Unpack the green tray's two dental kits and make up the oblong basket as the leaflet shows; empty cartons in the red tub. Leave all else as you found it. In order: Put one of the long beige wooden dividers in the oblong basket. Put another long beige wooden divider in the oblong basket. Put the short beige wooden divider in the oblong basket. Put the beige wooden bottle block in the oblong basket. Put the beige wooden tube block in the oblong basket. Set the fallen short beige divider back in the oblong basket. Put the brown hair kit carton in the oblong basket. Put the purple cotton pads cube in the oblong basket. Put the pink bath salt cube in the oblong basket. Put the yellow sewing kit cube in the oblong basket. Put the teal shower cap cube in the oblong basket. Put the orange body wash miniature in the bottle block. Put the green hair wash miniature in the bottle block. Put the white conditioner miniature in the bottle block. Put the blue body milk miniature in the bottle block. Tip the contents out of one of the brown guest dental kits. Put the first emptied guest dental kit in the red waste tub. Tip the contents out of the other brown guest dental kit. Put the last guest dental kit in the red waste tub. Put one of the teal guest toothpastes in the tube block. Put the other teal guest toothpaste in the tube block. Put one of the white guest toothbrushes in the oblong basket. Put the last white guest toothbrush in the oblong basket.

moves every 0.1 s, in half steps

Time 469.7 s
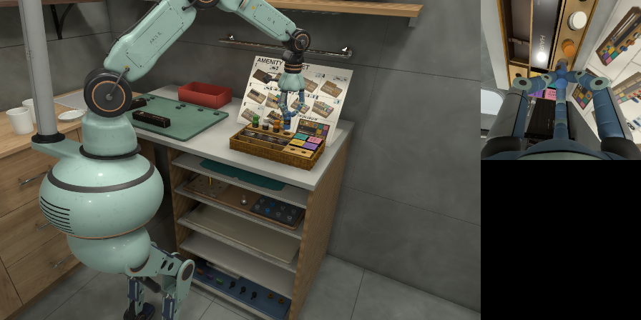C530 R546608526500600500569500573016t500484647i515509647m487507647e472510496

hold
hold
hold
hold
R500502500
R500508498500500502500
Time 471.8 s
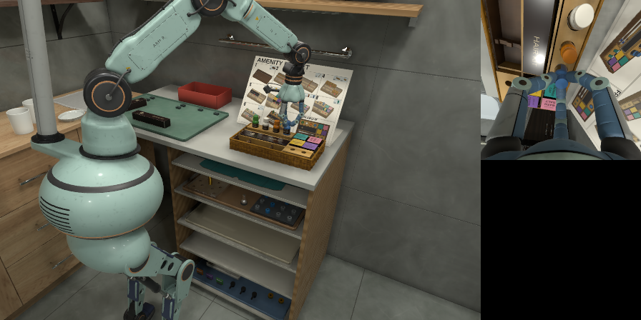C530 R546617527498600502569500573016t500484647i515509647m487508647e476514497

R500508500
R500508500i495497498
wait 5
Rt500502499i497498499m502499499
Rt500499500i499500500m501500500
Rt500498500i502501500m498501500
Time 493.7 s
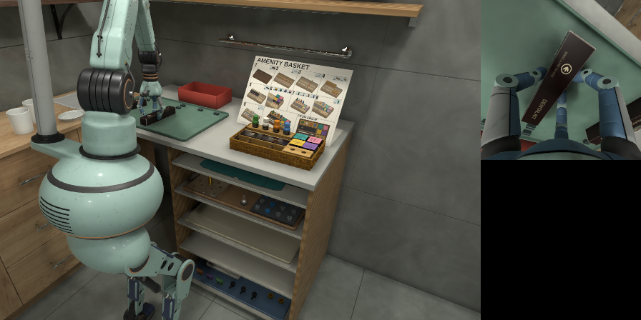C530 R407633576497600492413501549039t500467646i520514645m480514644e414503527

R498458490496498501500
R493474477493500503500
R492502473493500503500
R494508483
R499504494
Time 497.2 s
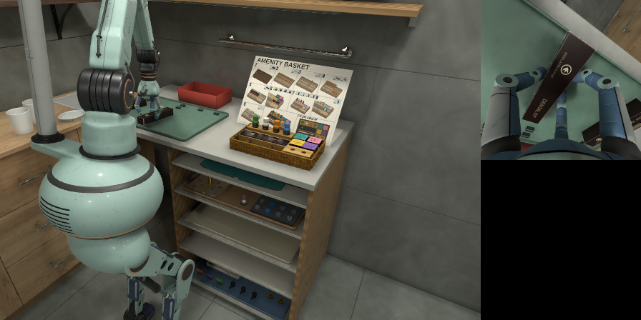C530 R406632571496599490413501549039t500467646i520514645m479514645e414501524

R502504502
R500506500
R500506500
hold
hold
hold
R500502500
hold
hold
Rt500513496i499491498
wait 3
R500498500
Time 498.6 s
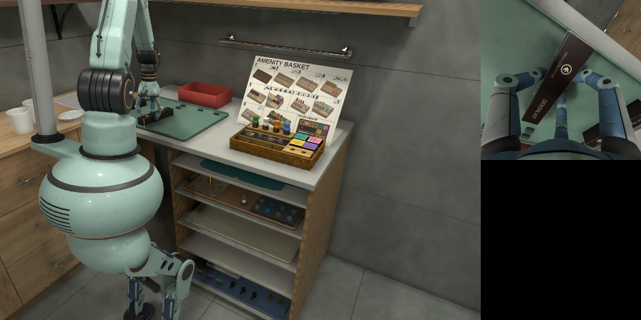C530 R406632571496599490413501549039t500467646i520514645m479514644e414501525

R500494500
hold
hold
R500502500
R500504500
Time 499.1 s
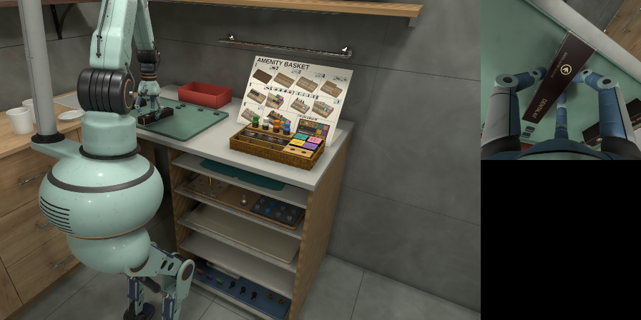C530 R406632571496599490413501549039t500467646i520514645m479514645e414501524

R500504500
R500504500
R500504500
hold
hold
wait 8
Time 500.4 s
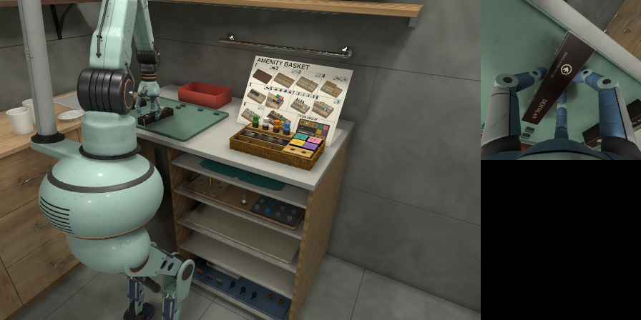C530 R406632571496599490413501549039t500467646i520514645m479514644e414501525

R500498500
R500494500
R500494502
hold
R500502500
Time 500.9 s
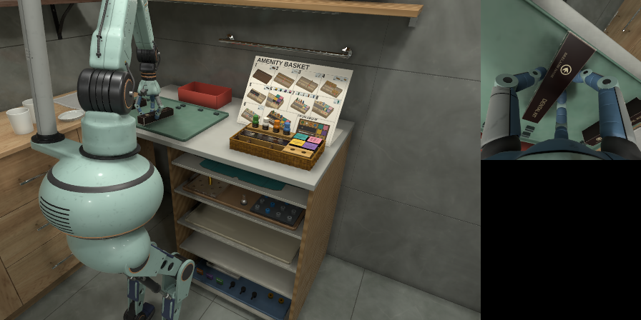C530 R406631572496599490413501549039t500467646i520514645m479514645e414501524

R500506500
R500506500
R500504500
hold
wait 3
R500502500
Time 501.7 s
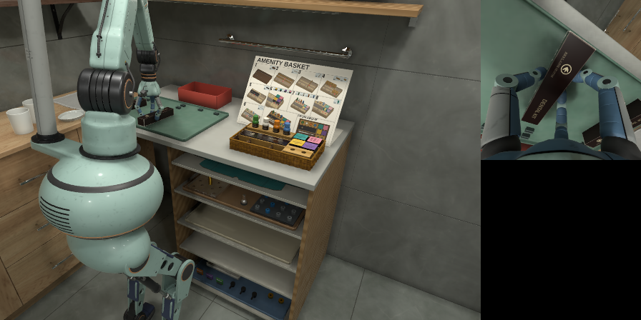C530 R406632572496599490413501549039t500467646i520514645m479514644e414501525

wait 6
R500504498
hold
R498502498
hold
hold
R500502498
hold
R502502500
R502502502
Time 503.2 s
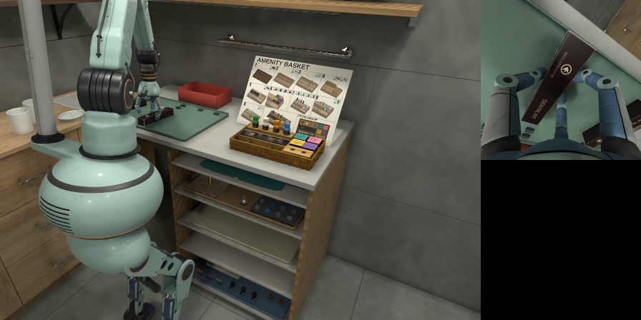C530 R406632571496599490413501549039t500467646i520514645m479514644e414501525

R502504502
hold
R501502504
R503502505
R503502507
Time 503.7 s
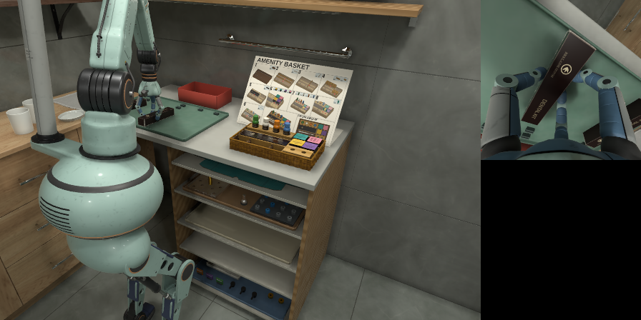C530 R406633572496599490413501549039t500467646i520514645m479514644e414502525

R503502507
R505502507
R505502507
R503502507
R503502507
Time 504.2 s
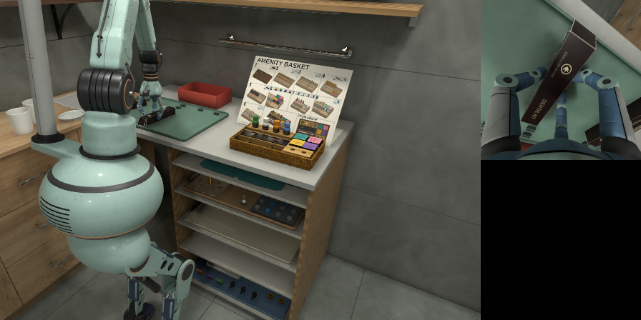C530 R407633574496599490413501549039t500467646i520514645m479514644e415503526

R503502507
R505502509
hold
R502502502
hold
hold
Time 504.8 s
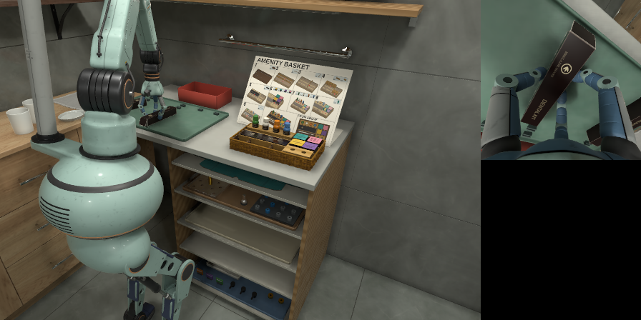C530 R408633575496599490413501549039t500467646i520514645m479514644e415503527

R505490505499518496500
R511478510498538490500
R518478515498558484500t500513497i495495497m505495498
R523480522499574480500
R525484524502584476500
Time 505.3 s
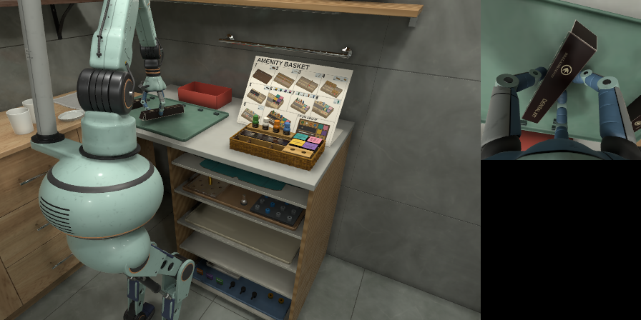C530 R412629579503599489441510580038t500468647i519515644m480515645e415503526

R527488524504586474500i497493498
R527490524506588473500
R527490524508586473500
R525492524510580475500
R521496519509568477500i497492498m504492498
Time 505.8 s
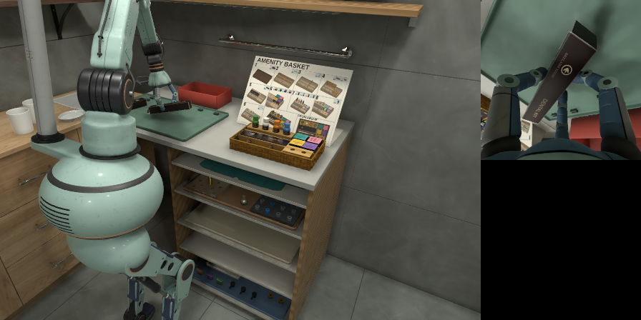C530 R419626585516598487513511599038t500468647i519515644m480515645e414506530

R516498514509552483500
R511500510508536487500
R505500505503518492500i496494498m504494498
R502500502
hold
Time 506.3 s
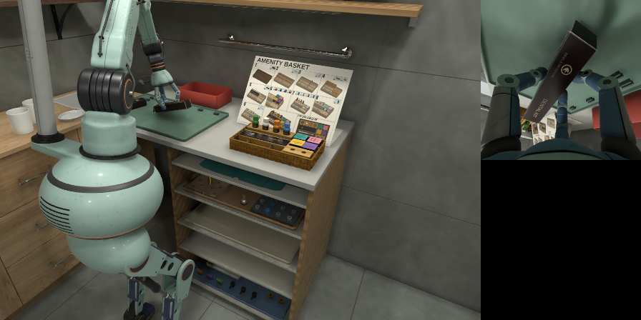C530 R422625588523596485547502588038t500468647i519515644m481515645e414508532

hold
hold
R498506500
R498514500
R498516500
R500514500
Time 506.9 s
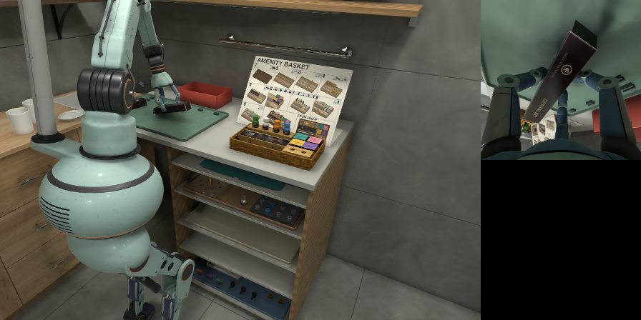C530 R422628588523596485547502588038t500468647i519515644m481515645e414509533

R504508499498500498500
R507504495
R507500495497500495500
R509496495495500491500
R509494495494500487500
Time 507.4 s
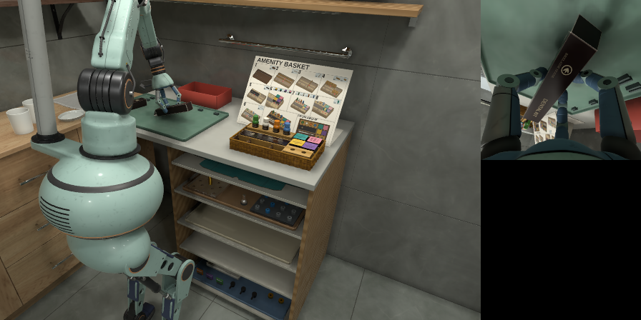C530 R424628586528594482548502588038t500468647i519516644m481515645e413510534

R507494497492500485500
R507494497490500484500
R507494497490500484500
R509494495492500485500
R509494495494500487500
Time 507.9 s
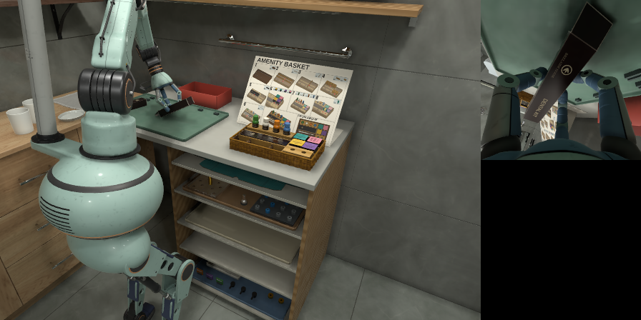C530 R427626585541588475548502588038t500468647i519516644m481515645e410513536

R511494494494500489500
R513496492495500491500
R513496492497500493500
R513496492497500495500
R509498495499500496500
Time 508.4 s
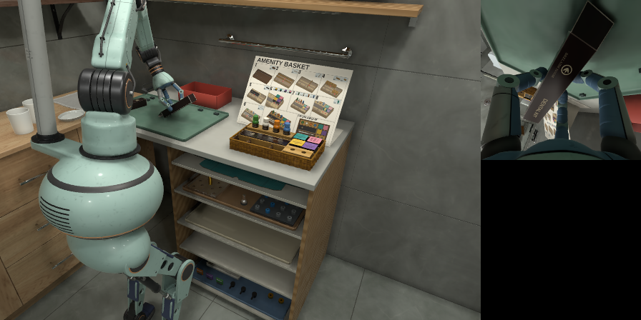C530 R430625583546584472548503588038t500468647i519516644m481515645e410514537

hold
hold
hold
hold
hold
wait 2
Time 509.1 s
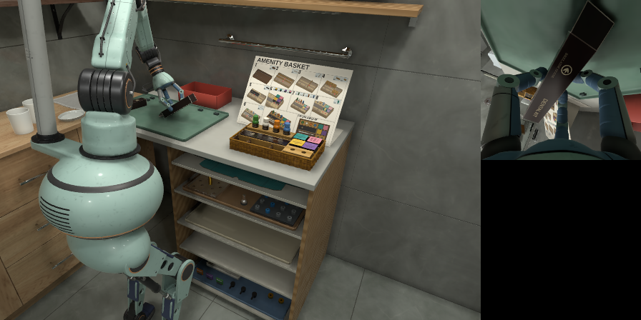C530 R430625583547584472548502588038t500468647i519516644m481516645e410514537

R505490497499500496500
R509480495495500491500
R507476497496500489500
R507478497495500491500
R513484492
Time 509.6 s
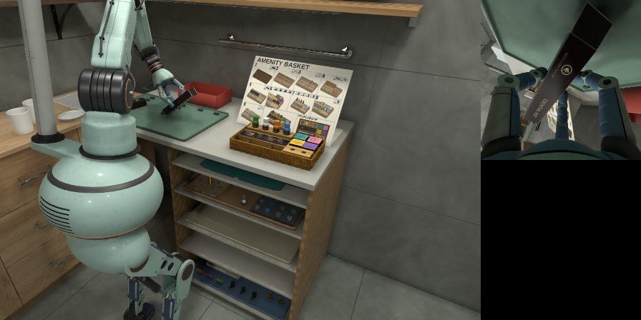C530 R433620582553579470548502588038t500468647i519516644m481515645e409513536

R520494489
R524498487
R524498487
R524498487
R522500487
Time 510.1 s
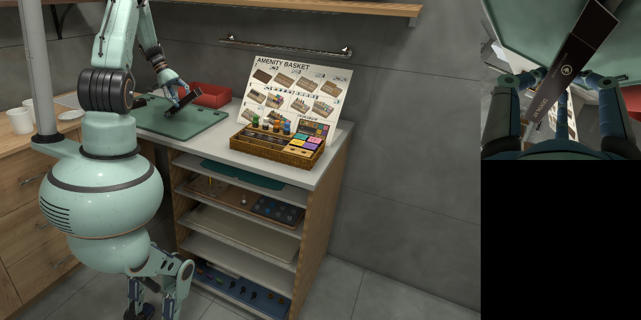C530 R439619578553579469548502588038t500468647i519516644m481515645e412511534

R522498487
R520498489
R513498494
hold
hold
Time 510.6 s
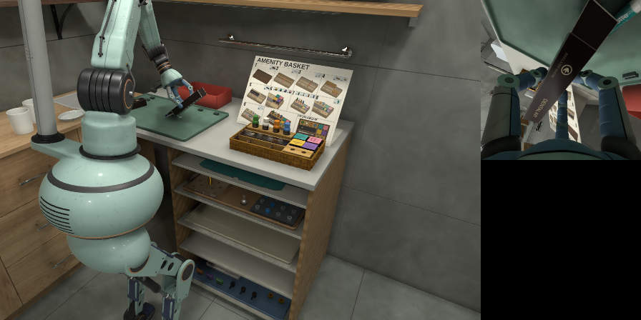C530 R442619576553579469548502588038t500468647i519516644m481515645e414510533

hold
hold
hold
R494498485
R488496470500502502500
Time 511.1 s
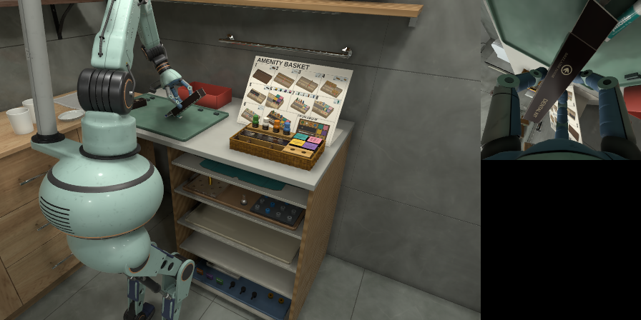C530 R442619574552579469549502587038t500468647i519516644m481515645e414509532

R485496465502502502500
R485496465
R483496465500500502500
R483496467
R483498465
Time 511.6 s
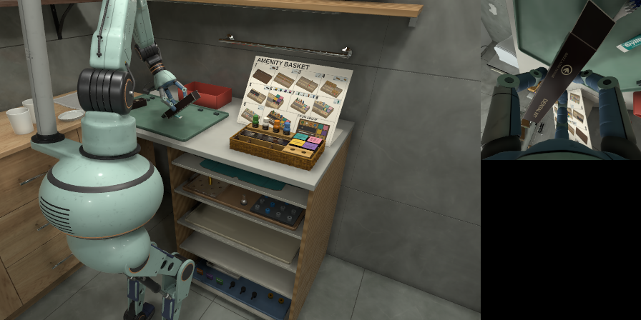C530 R437618565551580470549502587038t500468647i519516644m481515645e413503527

R483498465
R485496465
R489494466
R506490475501500504500
R524484485505500509500
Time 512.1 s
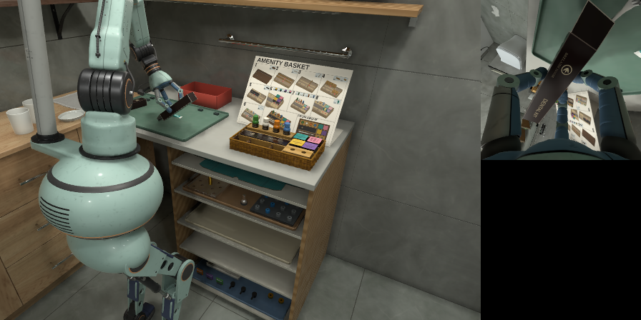C530 R436616557550582471549502587038t500468647i519516644m481515645e412499521

R534486491504502511500
R535490493504502511500
R535492497506500511500
R535496497506500511500
R535498495505500509500
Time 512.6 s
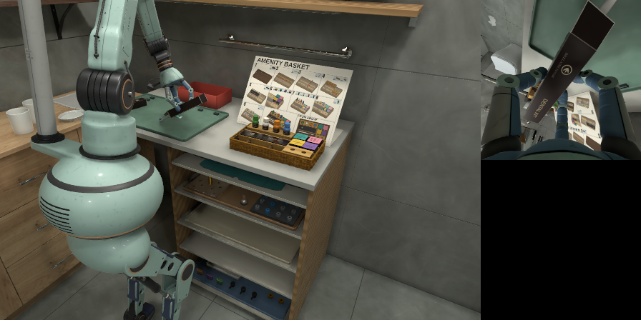C530 R444614555541587475549502587038t500468647i519516644m481516645e419494514

R537500493505500509500
R537504493506500511500
R535506493506500511500
R536508491507500509500
R536510491507500509500
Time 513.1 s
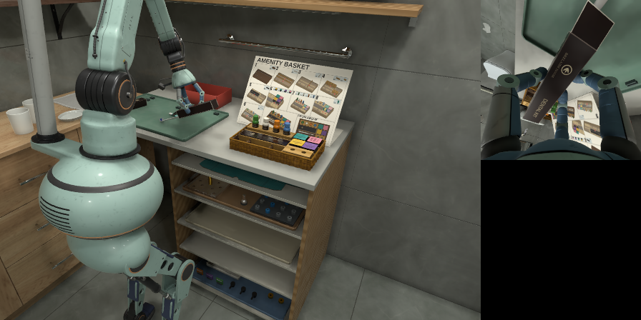C530 R455616553532593480549502587038t500468647i519516644m481515645e424492510

R536512489506500511500
R534516489506500511500
R532518489504500511500
R532518489505500509500
R532520489505500507500
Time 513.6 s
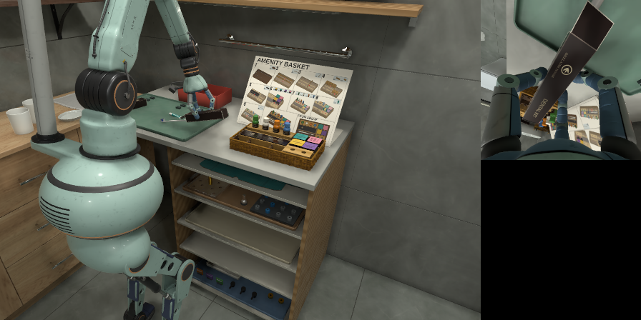C530 R463620551523596484549503587038t500468647i519516644m481516645e430493509

R528522488503500507500
R530518486
R533512485
R533504483500500498500
R533502481
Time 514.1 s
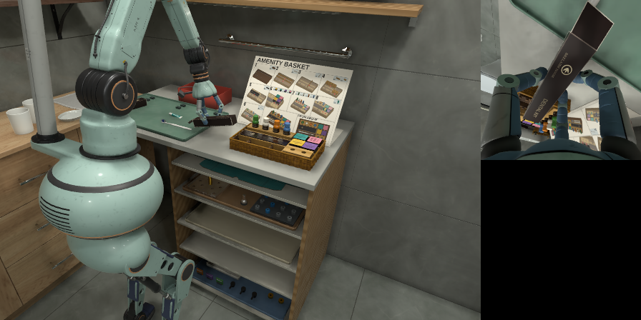C530 R473624546521597486549503587038t500468647i519516644m481516645e435494509

R531500482499500496500
R526500486
R515500492
hold
hold
R500500500
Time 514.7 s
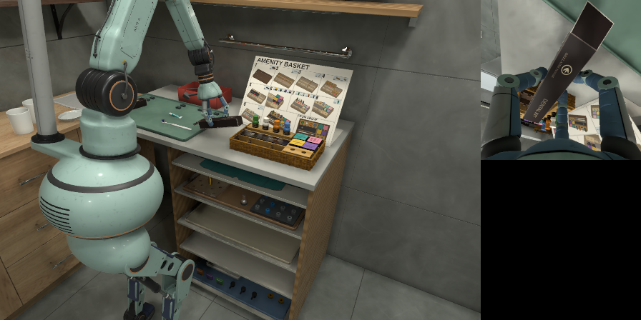C530 R477624544522596485549502587038t500468647i519516644m481516645e437494508

hold
hold
R497484520502500500500
R492470543504498501500
R485470575508498503500
R479480602512498504500
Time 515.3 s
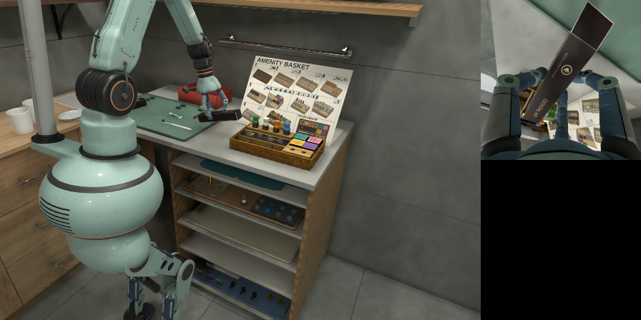C530 R476619553521597488548500588038t500468647i519516644m481516645e435494509

R475486618512500504500
R470490621514498504500
R464490622516498504500
R456488619517498507500
R443488611519498507500
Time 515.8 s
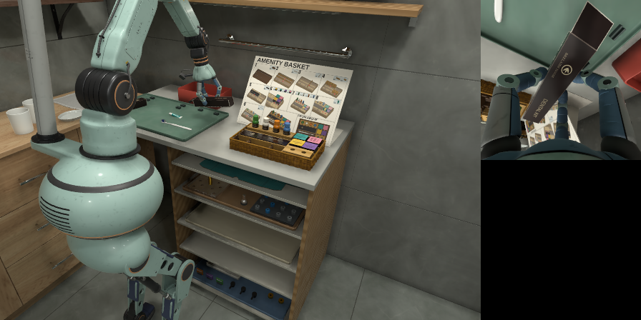C530 R466616586517598501547491588038t500468647i519516644m481515645e433501520

R432488605519498507500
R428488603519496505500
R438488606519496505500
R464490618517498507500
R494494622513498506500
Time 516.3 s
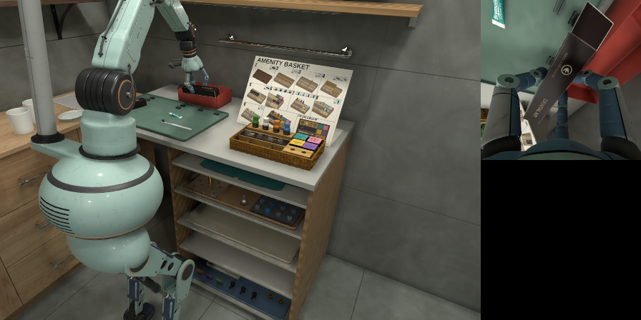C530 R450612616512598517546480586038t500468647i519516644m481515645e428510531

R513496619510498503500
R520498610508500501500
R524500599506500501500
R527500589506500501500
R524500572
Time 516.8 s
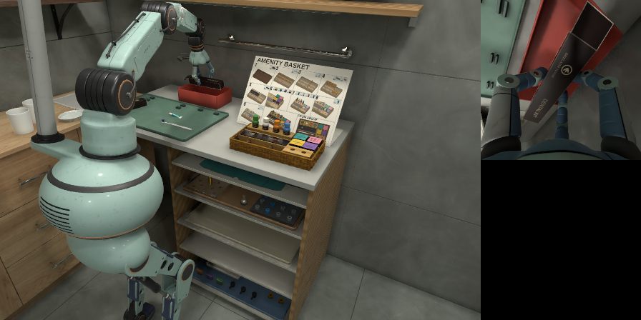C530 R455611645510597522546476586038t500468647i519516644m481515645e431537547

R517500551
R510502526
hold
hold
R502500500502500500500
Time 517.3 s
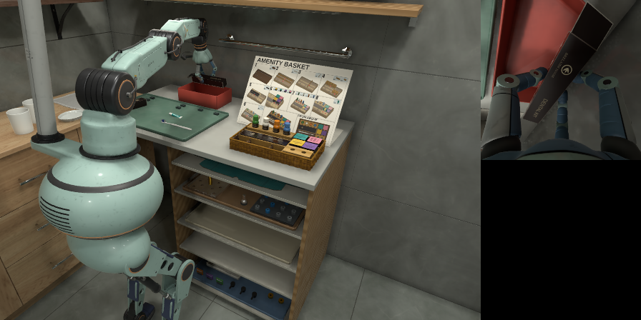C530 R457611652510597523546475585038t500468647i519516644m481515645e432557553

hold
hold
hold
hold
R500518500498498500500
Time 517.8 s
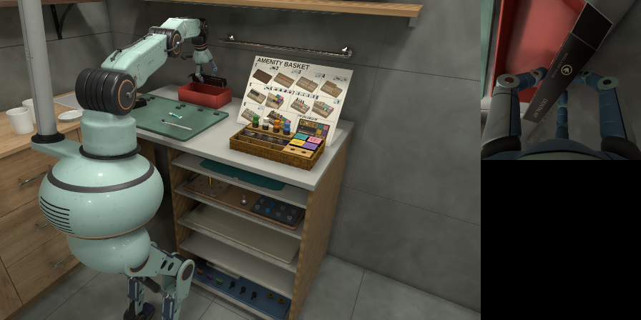C530 R457611652510597523546475585038t500468647i519516644m481515645e432554552

R500536500496498501500e501570508
R500552500e500592512
R502556502e503544505
R502558502e502510500
R500554500e504494503
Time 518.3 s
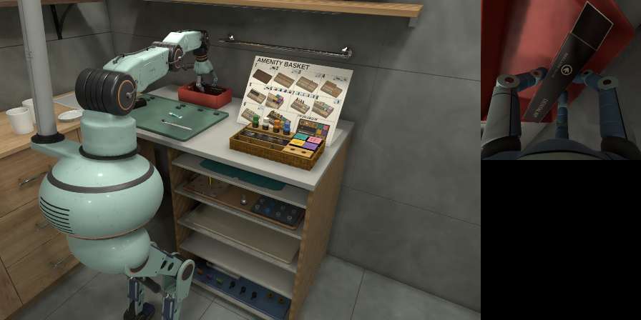C530 R457626652509597521545477586038t500468647i519516644m481515645e432567554

R500550500e502502502
R500534502e502512502
R500518500e501510504
Re502502502
hold
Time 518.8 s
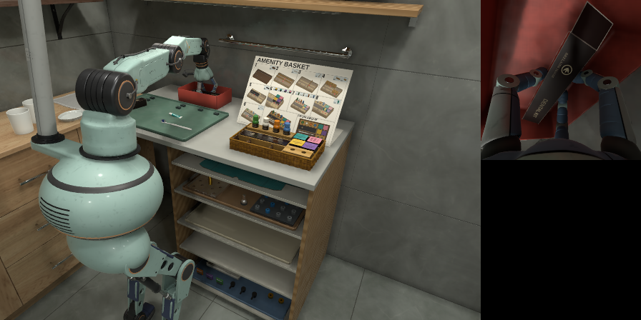C530 R457632652509597522545477586038t500468647i519516644m481516645e432569554

hold
Rt500509497i497495498m503495498
Rt500503499i499498499m501498499
Rt500499500i501501500m499501500
Rt500497500i503502500m497502500
Rt500495500i505502500m495502500
Rt500487499i517506501m483507501
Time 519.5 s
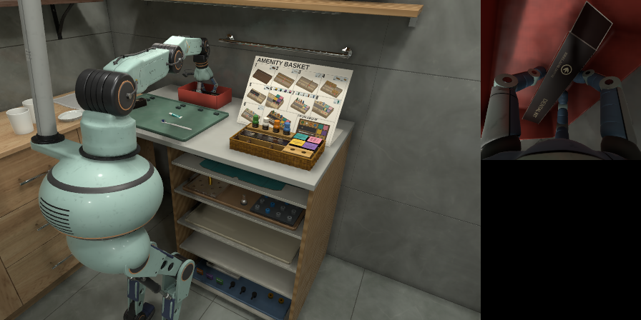C530 R457632652509597522545477586045t500464647i522517644m478518645e432569554

Rt500490500i515505502m485505502
Rt500495500
Ri505501501m495501501
Rt500501500
hold
Ri501500500
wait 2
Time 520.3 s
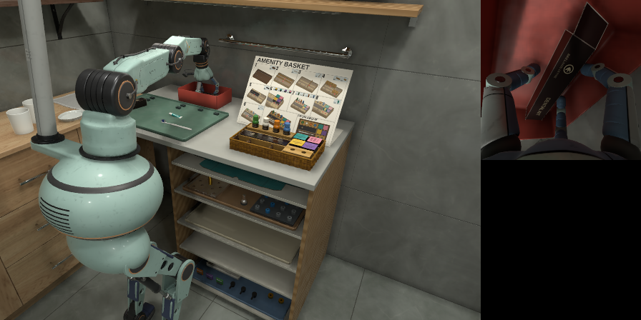C530 R457632652509597522545477586072t500455647i538522647m463522647e432569554

R489480494500508502500
R473458488499516504500
R453438477499526508500
R436432468497538510500
R417444459496550512500
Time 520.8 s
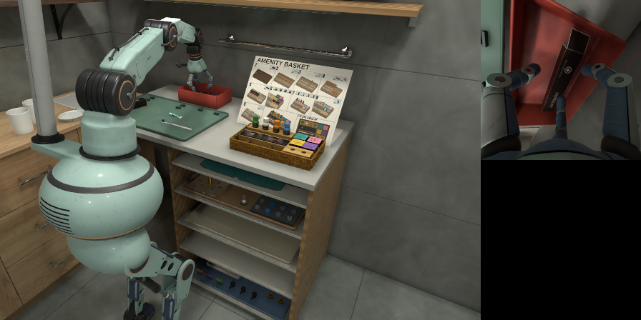C530 R448620647508598519563480575072t500456647i538522647m463522647e428546551

R404468451496560514500
R398488449496564514500
R391500445494568513500
R391506445494568513500
R392508448494566513500
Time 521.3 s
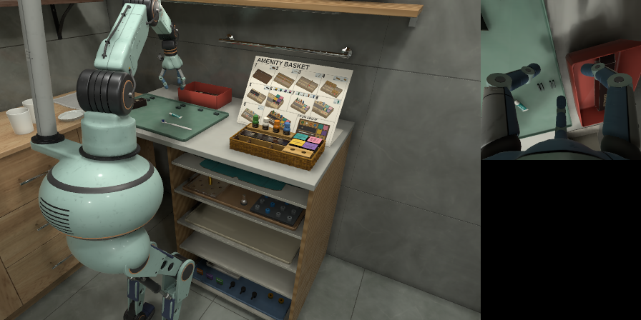C530 R419617633505599512596492526072t500456647i538522647m463522647e416525544

R393508446492568511500
R393508446493568509500
R394506448493566509500
R400506451493564507500
R407506456493558505500
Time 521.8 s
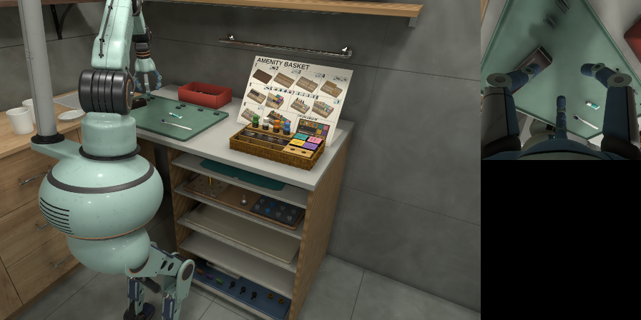C530 R390619618502600504593500464072t500456647i538522647m463522647e404518539

R421506462493550505500
R440504469493538505500
R459502478495526503500
R479502491498514502500
R494500499
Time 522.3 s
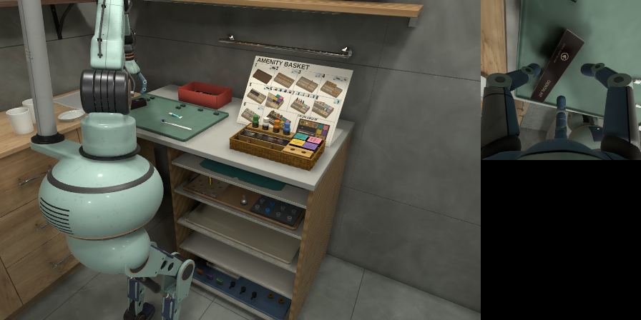C530 R375620611500600500577500436072t500456647i538522647m463522647e398517538

R500500500
R500500500500500500500
R500500500
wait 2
R502518500t500502500i497498500m503498500
R502536502t500506499i493496499m507495499
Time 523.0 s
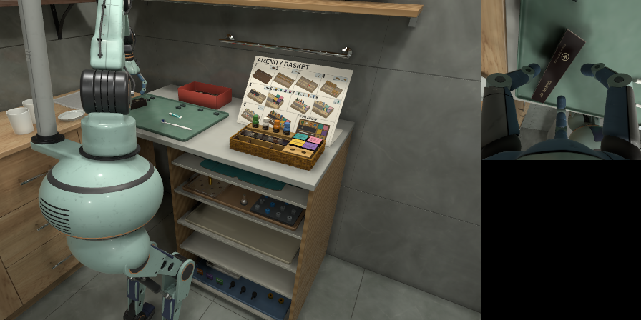C530 R375622611500600500577500436071t500456647i537522647m463522647e398518538

R500546502t500502500i498499500m502498500
R500548502t500501500m499500500
R500542500
R500530500
R500516498
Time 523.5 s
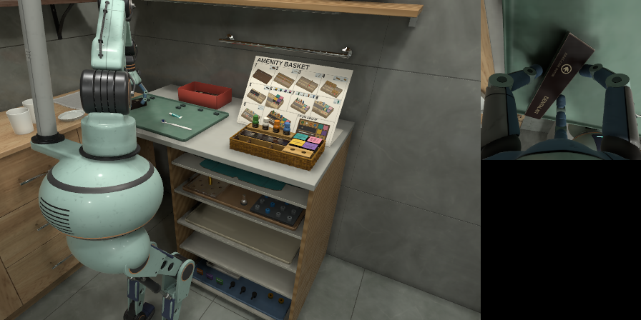C530 R375633611500600499577500436066t500459647i535520646m465520647e397523542

hold
hold
hold
hold
Rt500512500i490494500m510494500
hold
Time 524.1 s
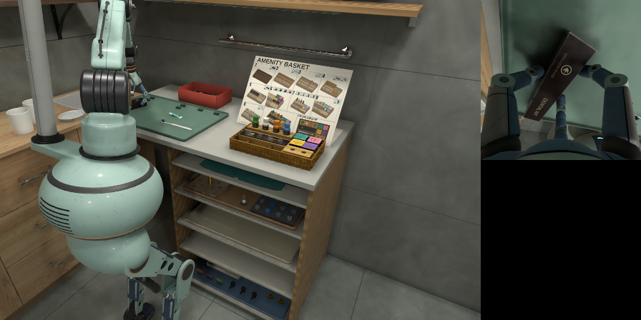C530 R375633611500600500577500436055t500465647i531518647m469518647e397523542

Rt500512500i490494500m511494500
Rt500502499i498499499m502498499
Rt500505497i495496497m505496497
R500502500t500509496i491493495m509493495
Rm508493496
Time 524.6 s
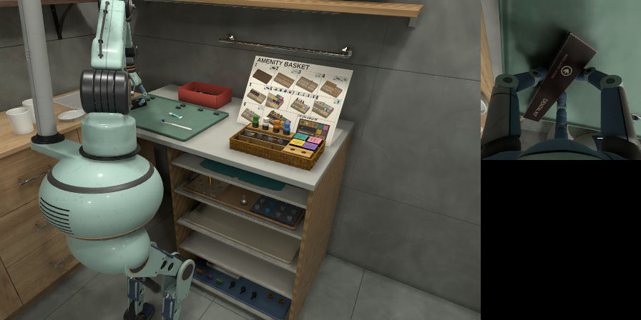C530 R375634611500600500577500436043t500467646i523516645m477516645e397524542

Rt500512497i492492498m507493498
Rt500511497i494494498m506494498
hold
hold
R498488500500490500500
